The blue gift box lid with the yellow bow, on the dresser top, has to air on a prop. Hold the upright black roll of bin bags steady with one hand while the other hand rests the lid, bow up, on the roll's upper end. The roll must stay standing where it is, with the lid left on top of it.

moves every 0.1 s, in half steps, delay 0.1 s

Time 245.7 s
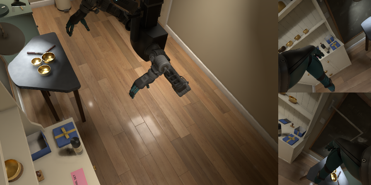C555 R425715513500600500413500451096t515488623i521606624m504606625r487607622e451718600 L523745429501600501587499549096t515512623i521394624m504394625r487393622e595768457

hold
Rm500498500
Ri498500500m500481499r500489501
Ri496500500m500456485r500458494
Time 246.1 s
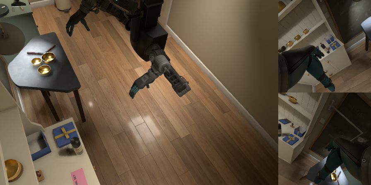C555 R425715513500600500413500451096t515488623i521606624m504605625r487606622e451718600 L523745429501600501587499549096t515512623i521394624m504394625r487393622e595768457

Ri495500500m502444462r502436467
Rm502458456r503449447
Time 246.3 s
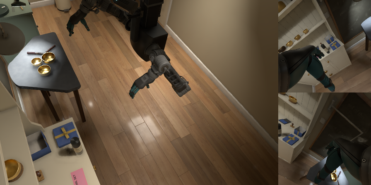C555 R425715513500600500413500451086t515488623i518605624m504573618r487578620e451718600 L523745429501600501587499549096t515512623i521394624m504394625r487393622e595768457

Ri498500500m502482468r502477457
Rr501496478
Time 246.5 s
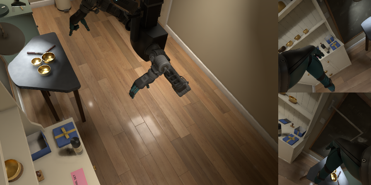C555 R425715513500600500413500451072t515488623i516604624m506545585r490540581e451718600 L523745429501600501587499549096t515512623i521394624m504394625r487393622e595768457

Rm500499494r500499493
Rm500500496r500500495
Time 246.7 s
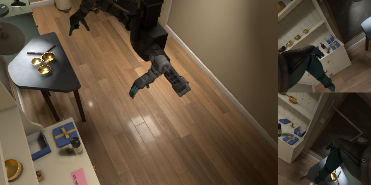C555 R425715513500600500413500451072t515488623i516605624m506544578r490540571e451718600 L523745429501600501587499549096t515512623i521394624m504394625r487393622e595768457

B500502501
B500509503
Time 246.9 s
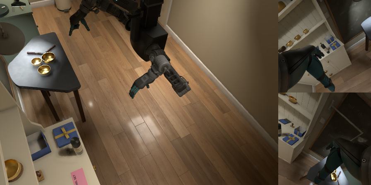C555 R425715513500600500413500451072t515488623i516605624m506544575r490540567e451718600 L523745429500600501587499549096t515512623i521394624m504394625r487393622e595768457

B500519506
B500529509
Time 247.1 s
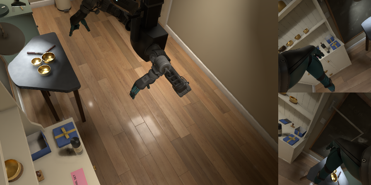C555 R426715511500600501413500451072t515488623i516605624m506544575r490540567e451718599 L525746428500600501587499550096t515512623i521394624m504394625r487393622e596768456

B500538513
B501546515
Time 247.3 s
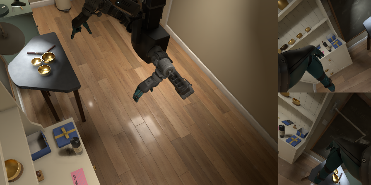C555 R431715504500600500414500449072t515488623i516605624m506544575r490540566e454718593 L530745422500600500586499551096t515512623i521394624m504394625r487393622e601768452

B502553518
B502559520
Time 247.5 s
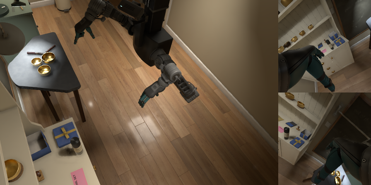C555 R437715493500600501415500447072t515488623i516605624m506544575r490540566e458718584 L539745413500600501585499553096t515512623i521394624m504394625r487393622e608768446

B503565522
B505569522
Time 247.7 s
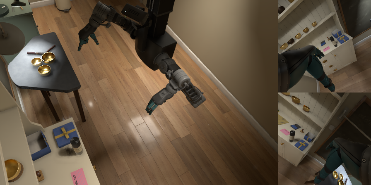C555 R446715479500600500417500445072t515488623i516605624m506544575r490540566e464718571 L550745402500600501583499555096t515512623i521394624m504394625r487393622e617768437

B506572523
B507573524
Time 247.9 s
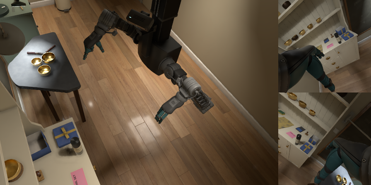C555 R456715462500600500418500442072t515488623i516605624m506544575r490540566e471718556 L562745389500600501581499558096t515512623i521394624m504394625r487393622e628768427

B508573525
B509572524
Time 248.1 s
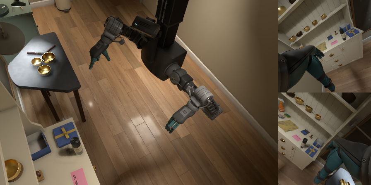C555 R467715446500600501421500439072t515488623i516605624m506544575r490540566e478718540 L575745376500600501579499561096t515512623i521394624m504394625r487393622e640768416

B510569523
B511565522
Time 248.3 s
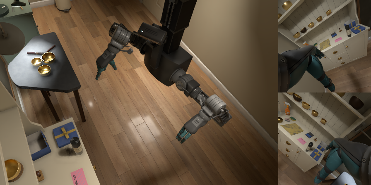C555 R477715429500600501423500437072t515488623i516605624m506544575r490540566e486718524 L588745364500600501577499564096t515512623i521394624m504394625r487393622e652768406

B511560520
B511553518
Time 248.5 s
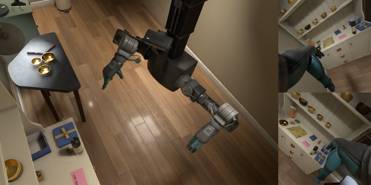C555 R487715415500600501425500434072t515488623i516605624m506544575r490540566e493718509 L600745353500600501575499566096t515512623i521394624m504394625r487393622e662768397

B510546516
B509538513
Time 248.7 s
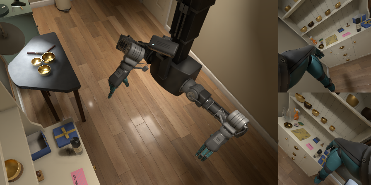C555 R495715403500600500426500432072t515488623i516605624m506544575r490540566e498718496 L609745343500600501574499568096t515512623i521394624m504394625r487393622e671768389

B507530510
B505521507
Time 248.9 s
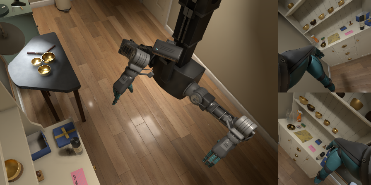C555 R500715394500600501428500431072t515488623i516605624m506544575r490540566e503718487 L616745337500600501572499569096t515512623i521394624m504394625r487393622e678768383

B503511504
hold
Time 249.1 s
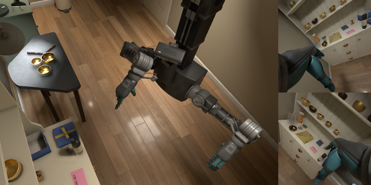C555 R503715390500600500428500430072t515488623i516605624m506544575r490540566e505718482 L619745334500600501572499570096t515512623i521394624m504394625r487393622e681768380

hold
hold
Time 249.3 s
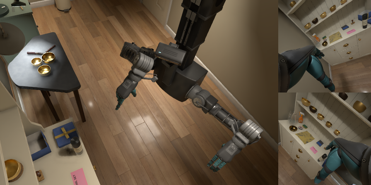C555 R503715390500600500428500430072t515488623i516605624m506544575r490540566e506718481 L619745334500600501572499570096t515512623i521394624m504394625r487393622e682768379

hold
hold
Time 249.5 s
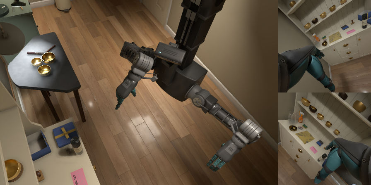C555 R503715390500600500428500430072t515488623i516605624m506544575r490540566e506718481 L619745334500600501572499570096t515512623i521394624m504394625r487393622e682768379

hold
hold
hold
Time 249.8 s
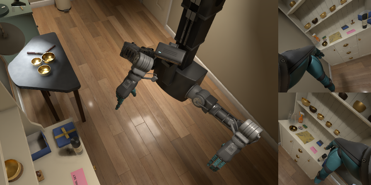C555 R503715390500600500428500430072t515488623i516605624m506544575r490540566e506718481 L619745334500600501572499570096t515512623i521394624m504394625r487393622e682768379

hold
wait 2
Re500500500 Le494506495
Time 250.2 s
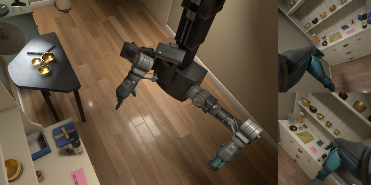C555 R503715390500600500428500430072t515488623i516605624m506544575r490540566e506718481 L619745334500600501572499570096t515512623i521394624m504394625r487393622e682768379

hold
L502500501
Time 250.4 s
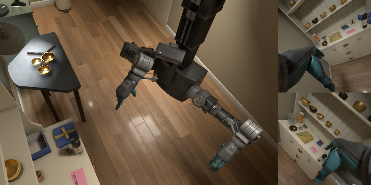C555 R503715390500600500428500430072t515488623i516605624m506544575r490540566e506718481 L619745334500600501572499570096t515512623i521394624m504394625r487393622e682768379

Le490508493
Re496496502 L501502498e488510489
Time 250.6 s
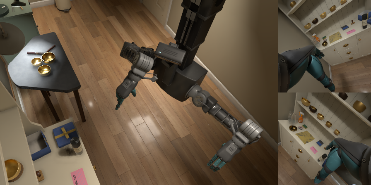C555 R503715390500600500428500430072t515488623i516605624m506544575r490540566e506718481 L619745334500600501572499570096t515512623i521394624m504394625r487393622e681769378

Re500498503 Le484512485
Le480518483
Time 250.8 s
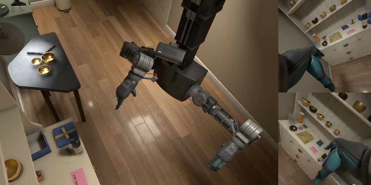C555 R503715390500600500428500430072t515488623i516605624m506544575r490540566e505717481 L619745334500600501572499570096t515512623i521394624m504394625r487393622e680770377

R494504501t500509501i500491501e496506499 L493504502502498501500t500498501i500501501m500501500r500504500
R482516501498502499500t500512501i500489501e478514506 L472512504504496505500t500484504i500508503m500505501e482518487
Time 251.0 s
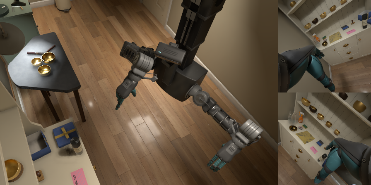C555 R503715390500600500428500430071t515488623i516605624m506544575r490540566e505717481 L619745334500600501572500570096t515512623i521394624m504394625r487393622e678772376

R466534502495502496500t500513501i500487501 L447524508504494511500t500496501i500502501m500502500e476528485
R449546505494504495500t500512500i500487500 L420534513508494516500t500501500i500501500m500502500e470536480
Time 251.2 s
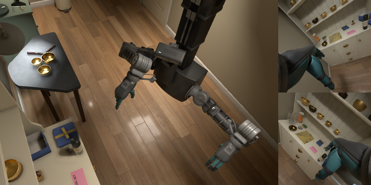C555 R501717390501600500428500431057t515497624i516595625m506544575r490540566e504719482 L616747335498600502571500571092t515504625i521399626m504396626r488397622e677773375

R436558505492504494500t500513500i500486500 L405542517511492518500e469540482
R434562506492504494500t500513500i500488500 L398544516512490521500t500503499
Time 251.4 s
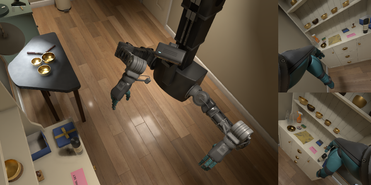C555 R495723391502600497427500432046t515504624i516587625m506544575r490540566e498721484 L607751336492600505569502573095t515507625i521398625m504397626r487397622e674777373

R434562506492504494500t500512500i500494500 L398544516511490523500
R435562504493506492500t500504500i500495500 L398544516511490523500
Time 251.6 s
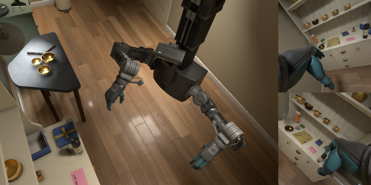C555 R489729391504600494426499433034t515512624i516580625m506544575r490540566e490725487 L596755338484598508566504575096t515508624i521398625m504397625r487397622e670781371

R435562504493506492500t500502500i500496500 L399546515510490520500
R434562506490504493500t500502500 L399544515510490520500
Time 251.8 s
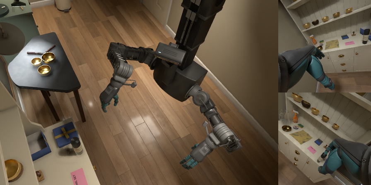C555 R482735392507599491424499435030t515516624i516578625m506544575r490540566e485730491 L585760340477597512563506578096t515509624i521398625m504397625r487397622e666785369

R434562506490504493500t500507499i500493499m500500499r500500499 L398546516512490521500
R434562506492504494500t500501500i499499500 L397546518511490523500
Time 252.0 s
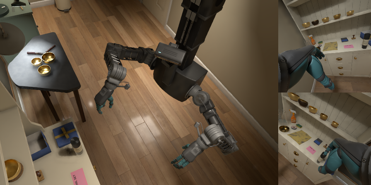C555 R475742392509599488424499435028t515517624i516576625m506544575r490540566e479734494 L575764342470594514559507580096t515509624i521398625m504397625r487397622e663789368

R435562504492506494500t500509499i500491499m500500499 L398546516511490523500
R434562506492506494500t500498501i500503501m500500501 L398546516509490522500
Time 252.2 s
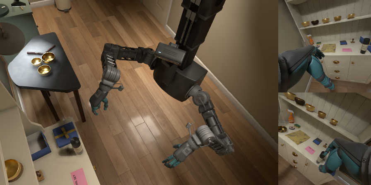C555 R469748393510598485423499437024t515519624i515573625m506544574r490540566e475738497 L564769344462591517556508583096t515509624i521398625m504397625r487397622e658793367

R434562506492504494500t500498500m500500501 L398546516510490520500
R434562506492504494500 L400546518510490520500
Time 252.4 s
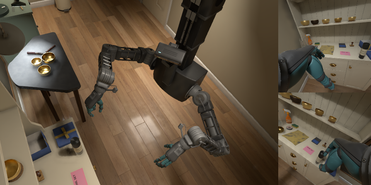C555 R462755393512598482421499439021t515521624i516572625m506544574r490540566e472743500 L553773346455587518552509585096t515509624i521398625m504397625r487397622e653797367

R434562506492504494500 L400546518512490521500
R436562505492506494500i499500500 L398548516511490523500
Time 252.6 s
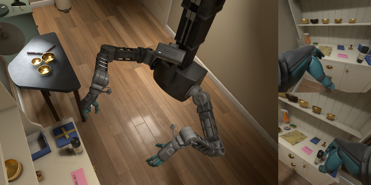C555 R455761394514597479420499440026t515518624i516575626m506544575r490540566e469747503 L543778348448583520548509587096t515509624i521398625m504397625r487397622e647802367

R434562506492506494500 L398548516511488523500
R434562506492504494500 L398546516510488520500
